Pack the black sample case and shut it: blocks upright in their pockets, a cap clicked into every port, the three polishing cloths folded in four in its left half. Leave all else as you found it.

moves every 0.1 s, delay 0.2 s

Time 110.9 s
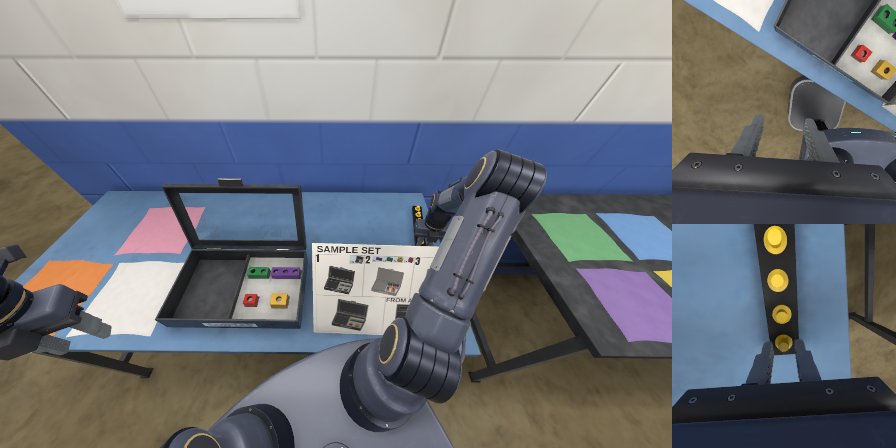C549 R585679375500600500599500484026e572561326 L393606275500600500591500542050e429535207 E476549

R500505499
R500503499
hold
hold
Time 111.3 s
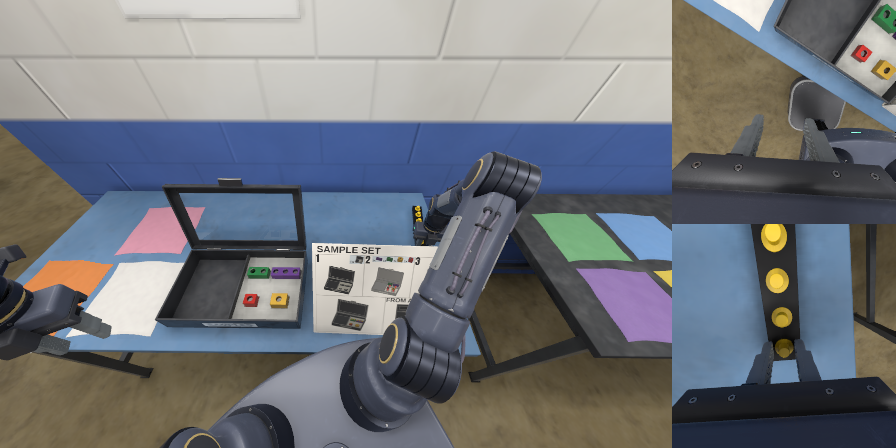C549 R585682375500600500599500483026e573562327 L393606275500600500591500542050e429535207 E476549

hold
R500499499500500500474
hold
hold
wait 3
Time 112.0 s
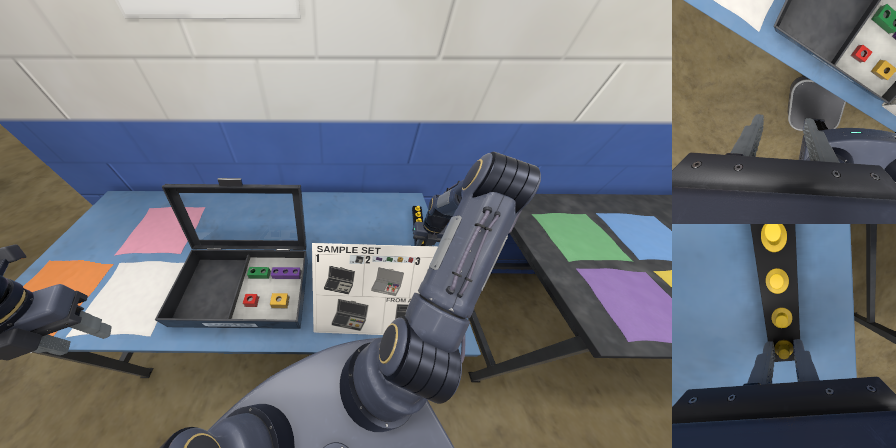C549 R585682375500600500599500483022e573562327 L393606275500600500591500542050e429535207 E476549

hold
hold
R500499499500500500510
R500499499500500500506
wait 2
